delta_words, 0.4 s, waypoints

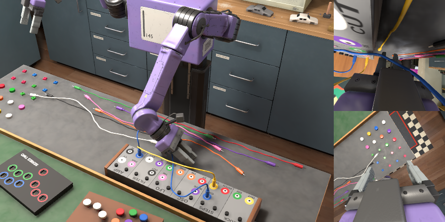R -557 714 1465, -34 90 -26, -60 0 80, 94. L 76 925 920, 71 65 -27, 35 0 94, 20. Base. Camera 972, 0 62 79, 100 0 0

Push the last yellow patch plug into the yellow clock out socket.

R right 0 L right 42 down 9 near 43 tipnear 7 cw 18 tipleft 3 B500500500
